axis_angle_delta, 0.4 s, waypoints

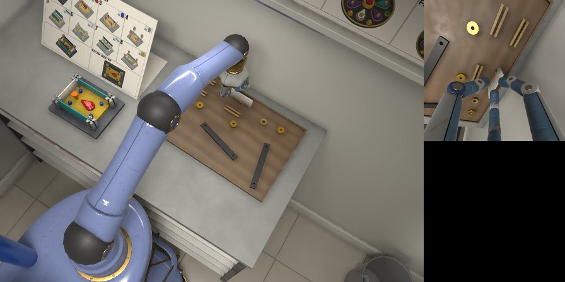R 702 -28 953, 14 -1 -99, 98 -11 14, 19, tips 0 -18 146, 15 9 147, -15 9 147. Base. Camera 39 -266 2079, 38 15 -91, 53 -85 7

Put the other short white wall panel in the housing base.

position: 2.6 -3.5 -1.2; rotation: -0.13 -0.30 0.94 4.5; gripper: 1.8; thumb: 0.0 0.0 0.0; index: 0.1 0.0 -0.1; middle: 0.0 0.0 0.0
base: 0.0 0.0 0.0
